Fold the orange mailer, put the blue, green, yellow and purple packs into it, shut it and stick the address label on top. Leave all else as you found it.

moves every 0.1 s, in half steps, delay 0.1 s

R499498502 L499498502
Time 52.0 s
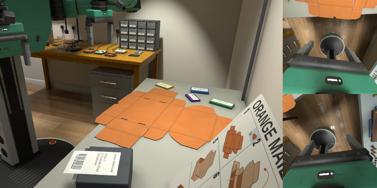C523 R400551408500600500447500415110e325507353 L457542480500600500447500415110e483500569

B504503499
B513509496
B526518492
B538526488
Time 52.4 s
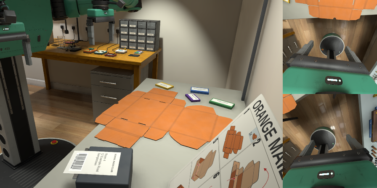C523 R404550407501600500446500416110e329507353 L461542479501600500446501416110e490500567

B546531486
B550533485
B549532486
B543529487
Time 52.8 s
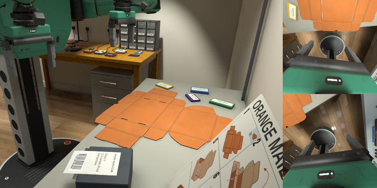C523 R425551405500600500443500418110e346507354 L486543475500600500443500418110e515500561

B533522490
L492496503 B520514494
hold
hold
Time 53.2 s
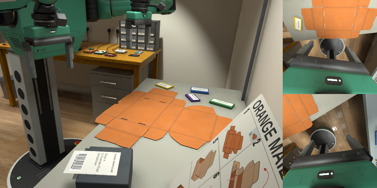C523 R434551404500600500441500419110e354507355 L496543472500600500441500419110e528500559

hold
hold
hold
hold
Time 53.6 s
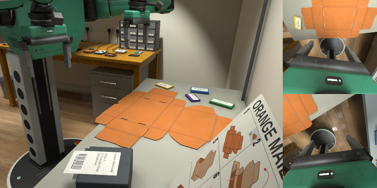C523 R433551404500600500441500419110e354507355 L495542472500600500441500419110e527500558

hold
hold
hold
hold
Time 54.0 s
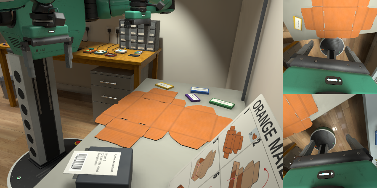C523 R433550404500600500441500419110e354507355 L495542472500600500441500419110e528500558

hold
hold
R500500509503504499500
R503500517509508500500
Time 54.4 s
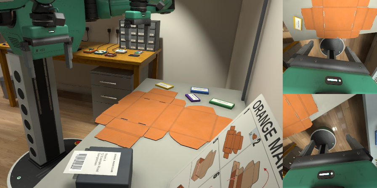C523 R434551404500600501441501420110e354507355 L495542472500600500441500419110e528500558

R510500526514512498500e506496501
R515500535521516498500e506494501
R517500545525522498500e507498499
R519496555531528499500e509504500
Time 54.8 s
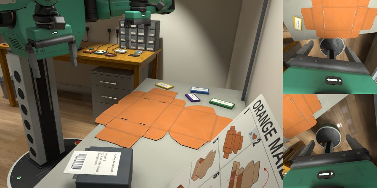C523 R436551411502599514432512428110e356506355 L495542472500600500441500419110e527501558

R525492562538536499500e508494501
R529490568544542504500e508496501
R536478571550546507500e513500501
R544468572554552511500e515500500
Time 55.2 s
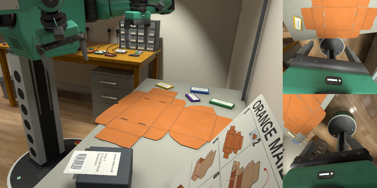C523 R443549424508591542414528456110e357506355 L495542472500600500441500419110e527501558

R552460571559560515500e511494500
R560452566563566521500e511494500
R571440558568570528500e515500500
R582430547575574533500e517496501
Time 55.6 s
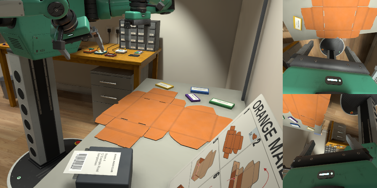C523 R455539438522567570403520511110e360504355 L495542472500600500441500419110e528500558

R590424534581576540500e517496501
R598418515584578546500e519498502
R606412497589578551500e523494503
R611418477596578554500e525498502
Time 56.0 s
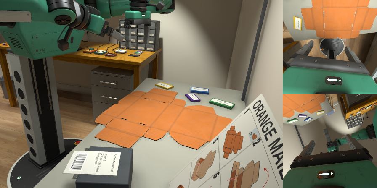C523 R475523441549532581425468558110e364502356 L495542472500600500441500419110e527501558

R612424460601576558500e529494504
R608436443603574559500
R602458434604570562500
R592478427604568562500
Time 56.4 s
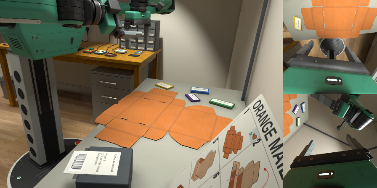C523 R498510431580507560482408536110e370501356 L495542472500600500441500419110e527501558

R580504424602568561500
R565526422599568562500
R549548425595566562500e534496507
R530566432591566562500e535494509
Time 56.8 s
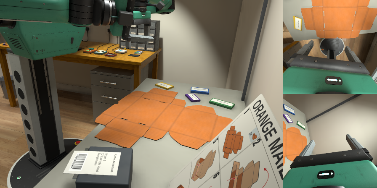C523 R512515415595517525525410464110e377499358 L495542472500600500441500419110e527500558

R510580443586568562500e534498508
R491590457578568561500e535492511
R474590471572566559500e533490510
R459590484564566559500e536488514
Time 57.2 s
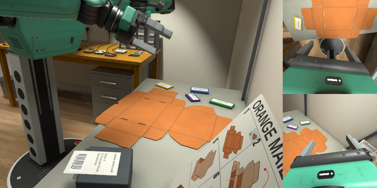C523 R512533405586552500523461411110e383498360 L495542472500600500441500419110e528500558

R445582495555564557500e532490512
R436574506547560556500e530494511
R431562513541556555500e528492510
R426552519536550553500e529492513
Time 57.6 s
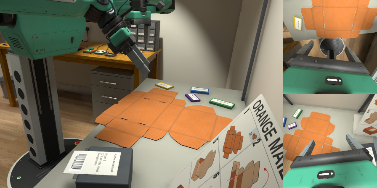C523 R500549405556583493488499401110e388496362 L495542472500600500441500419110e528500558

R427540522528546550500
R428530525521540547500
R432520525516536542500
R439512523512530536500
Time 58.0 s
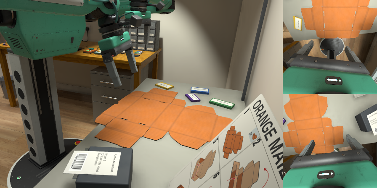C523 R485557410523597496458506410110e392495364 L495542472500600500441500419110e528500558

R449506521510524531500
R458502516508520526500
R466500513505516522500
R474498510502510514500
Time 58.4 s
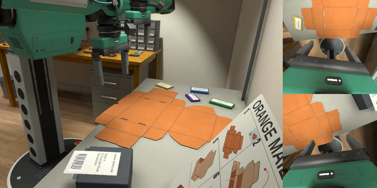C523 R476558413504600500443502418110e394494365 L495542472500600500441500419110e528500558

R484498506500506509500
R492498503
hold
hold
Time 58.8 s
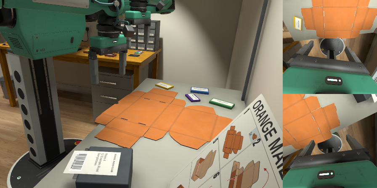C523 R474558414500600500441500419110e395494365 L495542472500600500441500419110e528500558

hold
hold
hold
R497496503
hold
R497498501
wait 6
L497498501
L497496503
hold
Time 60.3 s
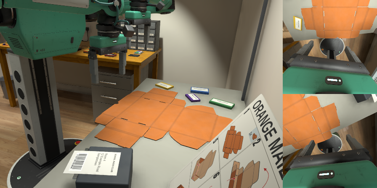C523 R474558414500600500441500419110e395494365 L495542472500600500441500419110e527500559

hold
hold
R514520489500498500500 L518518508
R534544473503496499500 L540540518500498500500
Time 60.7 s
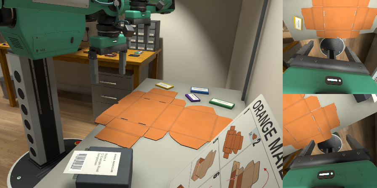C523 R475559413500600500441500419110e395495365 L496543473500600500441500419110e528501560

R554568456503490497500e527538508 L567562527497494501500
R568576445503484497500 L582572532497492501500
R574582441504480495500 L591576536497490501500
R571586444504478495500 L593576537496488500500e491532559
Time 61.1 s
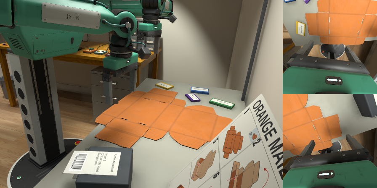C523 R489574403501600503450503414110e402504367 L513558479499600499445499416110e527510572

R548594460504484495500 L593576537495486502500
R522598479502492496500e524556515 L593576537495486502500
R505580494 L589580535497488501500e491534531
R501554498 L579584533498490499500e492536523
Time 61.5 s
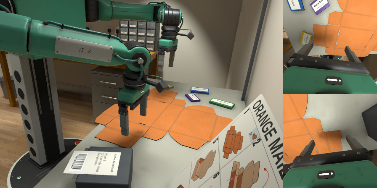C523 R496593397502600505457506410110e406515369 L532574487498600496454496412110e525515582

R498530499 L553596524498494499500e495544506
R498506499500500500500 L531592509498496499500e497538497
L509578504e500530491
L500552500
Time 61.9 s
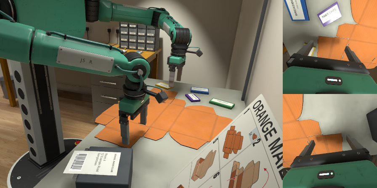C523 R496597397502600505457506410110e407518370 L541594491497600496457495410110e524523583

R497496501 L496522498
hold
L496498498
hold
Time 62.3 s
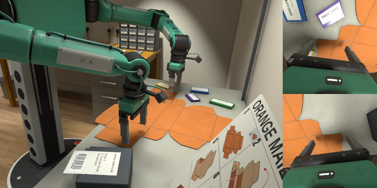C523 R496597397502600505457506410110e407518370 L541597490498600496457495410110e523524583

hold
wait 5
R497516501 L497514503
R497530503e512514508 L496532505
R497536503500498500500 L496538505
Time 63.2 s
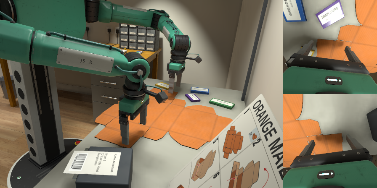C523 R495599398502600505457506410110e407519370 L540599491498600495457495410110e523525583

R499526502 L497530501
R497520501 L496520498
R499514502 L496514498
hold
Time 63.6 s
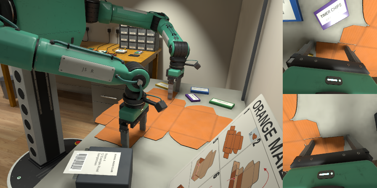C523 R496604398502600505457505410110e408521371 L540605491498600496456495410110e523527582

hold
L496506498497498501500
hold
hold
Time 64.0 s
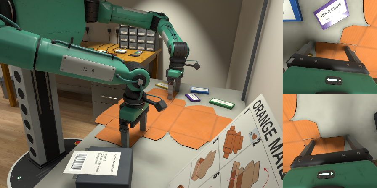C523 R496604398502600503457504410110e409521371 L540605491499600496457496410110e523528582

R501506507 L494504493
R504504515 L490502487
R507504518 L488502482
R506502520 L490500483
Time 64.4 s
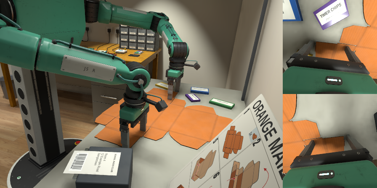C523 R496605399501600503457503410110e410521372 L540605490499600497457497410110e524528581

R504500515 L490498487
R502496514 L491494490
R502490514 L491488490
R502482516 L492480488
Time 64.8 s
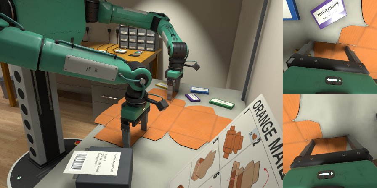C523 R497605399501600503457503410110e410521372 L539605489499600497457497410110e524528580

R503474519 L491472485
R505468522 L488468482
R510466526 L485464476e505486483
R512464532 L483464470
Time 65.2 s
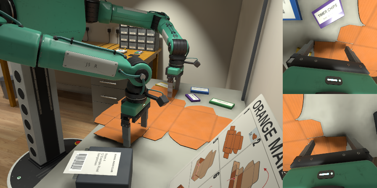C523 R497599400501600503457503410110e410518372 L539600488499600498457497410110e524525580

R516468538 L481466465
R518474543 L478474460
R520480548 L475480454
R521488551e521498516 L474488451
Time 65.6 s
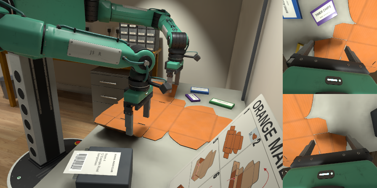C523 R499592405501600502457502410110e413514374 L537592484500600499457499410110e526523575

R521498551 L473496448
R518504543 L476504455
R507504503 L500504489
R498498466 L526500520
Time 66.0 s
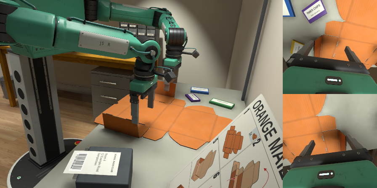C523 R503588413501600502457502410110e417513377 L533588476500600499457499410110e526522569

R522494470 L537496501
R548492500 L530492461
R552514521 L515512446
R536540523e538524537 L506540457
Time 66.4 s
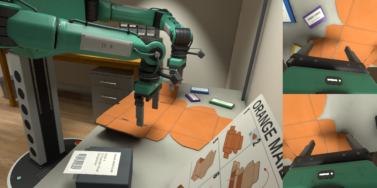C523 R509588409502600505457505410110e421515380 L540588473498600496457495410110e527523566

R517546516 L497548477e501520468
R504534506 L497536492
R497518501 L496514498
hold
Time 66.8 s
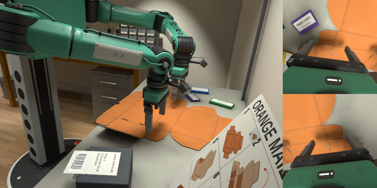C523 R513597412502600505457506410110e424519383 L540597469498600495457495410110e527526563

L498498499
hold
hold
hold
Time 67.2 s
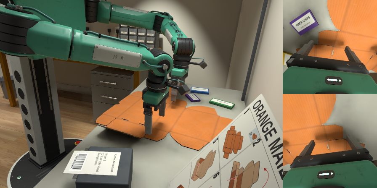C523 R513597412502600505457506410110e424519383 L540597469498600495457494410110e527526563

R500514496 L501514494500502500500
R502530495500502500500 L505528489
R502534495 L504534491
R500528500 L500528496
